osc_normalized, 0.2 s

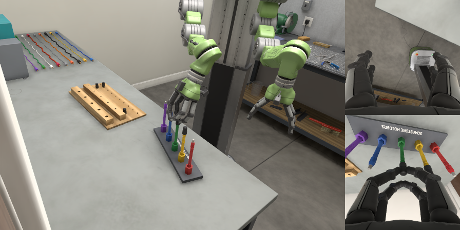R 639 78 171, 39 -18 -90, 45 89 1, 7, tips 18 -9 145, 18 14 145, -18 6 145, -18 -3 145. L 450 376 179, 0 0 -100, 0 -100 0, 126, tips 18 74 147, 18 -74 147, -18 -74 147, -18 74 147. Base. Camera 1311 424 670, -74 -39 -54, -51 86 8

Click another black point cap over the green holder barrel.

[0.002, 0.000, 0.038, 0.000, 0.000, 0.000, 1.00, 0.001, -0.016, 0.014, 0.000, 0.026, 0.020, 0.000, 0.017, 0.018, 0.000, -0.021, 0.021, 0.000, 0.000, 0.000, 0.000, 0.000, 0.000, -1.00, 0.000, 0.000, 0.000, 0.000, 0.000, 0.000, 0.000, 0.000, 0.000, 0.000, 0.000, 0.000, 0.000, 0.000, 0.000]
